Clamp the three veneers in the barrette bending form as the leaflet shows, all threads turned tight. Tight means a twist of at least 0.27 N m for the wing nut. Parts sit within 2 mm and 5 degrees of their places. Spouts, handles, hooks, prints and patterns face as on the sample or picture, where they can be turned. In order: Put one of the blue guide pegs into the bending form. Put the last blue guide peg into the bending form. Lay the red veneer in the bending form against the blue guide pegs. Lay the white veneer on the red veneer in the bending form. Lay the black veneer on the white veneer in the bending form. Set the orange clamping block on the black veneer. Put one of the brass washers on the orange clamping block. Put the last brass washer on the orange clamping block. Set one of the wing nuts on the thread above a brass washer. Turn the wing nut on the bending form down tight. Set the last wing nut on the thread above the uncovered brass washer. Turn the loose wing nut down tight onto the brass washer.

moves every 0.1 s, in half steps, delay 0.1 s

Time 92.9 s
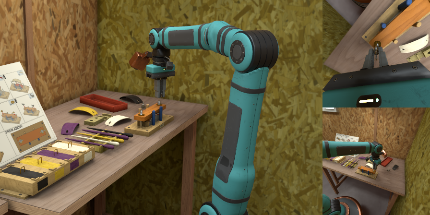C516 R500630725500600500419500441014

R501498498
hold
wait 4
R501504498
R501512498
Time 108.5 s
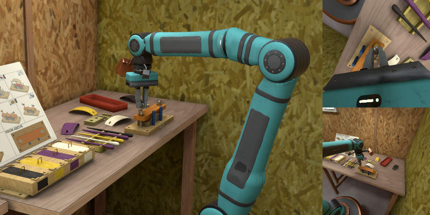C516 R483630688500600500409500459015

hold
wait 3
R502506500
R501512498
R501518498
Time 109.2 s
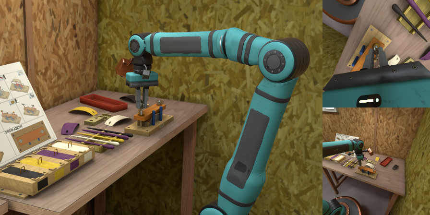C516 R483631688500600500409500459015

R502518500
R502516500
R502514500
R502508500
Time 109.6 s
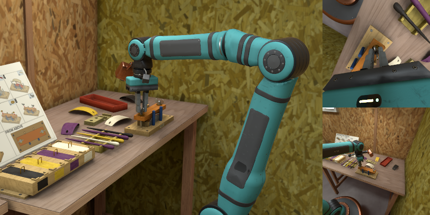C516 R483635688500600500409500459015

hold
hold
R502502500500540500500
R502502500500578500500
R502502500500604500500
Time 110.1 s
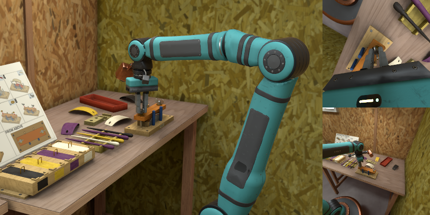C516 R483635688500600500402500480015

R502502500500606500500
R502502500500608500500
R502502500500600500535
R502502500500568500500
